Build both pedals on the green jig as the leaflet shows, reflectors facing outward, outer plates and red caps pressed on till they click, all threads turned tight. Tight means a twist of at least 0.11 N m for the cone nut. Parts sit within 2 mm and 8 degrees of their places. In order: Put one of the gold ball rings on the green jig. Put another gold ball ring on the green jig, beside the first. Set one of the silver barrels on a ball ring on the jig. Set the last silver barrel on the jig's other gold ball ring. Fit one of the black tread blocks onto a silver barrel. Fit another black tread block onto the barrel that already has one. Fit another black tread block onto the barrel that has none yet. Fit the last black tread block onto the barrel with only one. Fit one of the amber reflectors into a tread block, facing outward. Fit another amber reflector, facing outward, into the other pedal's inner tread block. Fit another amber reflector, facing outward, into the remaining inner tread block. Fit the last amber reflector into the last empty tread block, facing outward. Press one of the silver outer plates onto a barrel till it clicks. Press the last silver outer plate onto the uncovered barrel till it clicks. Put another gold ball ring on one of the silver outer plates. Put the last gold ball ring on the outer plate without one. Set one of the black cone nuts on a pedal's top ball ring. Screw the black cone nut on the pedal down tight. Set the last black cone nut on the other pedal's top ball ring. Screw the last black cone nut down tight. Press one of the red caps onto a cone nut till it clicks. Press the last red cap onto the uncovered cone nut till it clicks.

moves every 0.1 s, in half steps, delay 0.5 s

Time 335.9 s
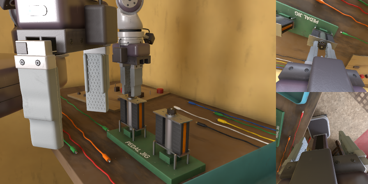C514 R484525314500600500471500404094e434421314 L498542406501600500424500565025e469421405

L498500501498388501500
L500500500500388500500
L500498500500390500500
L497498499500388500500
L497498499500388500500
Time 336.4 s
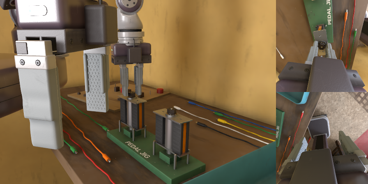C514 R484525314500600500471500404094e434421314 L498542406501600500406501465025e469421405

L497498499498390501500
L498500501498388501500
L500500500500388500500
L500498500500388500500
L497498499500390500500
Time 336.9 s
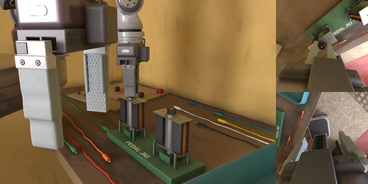C514 R484525314500600500471500404094e434421314 L498542406501600500486501401025e469421405

L497500499500388500500
L499500498500390500500
L500498500500390500500
L498498501500388500500
L497498499500388500500
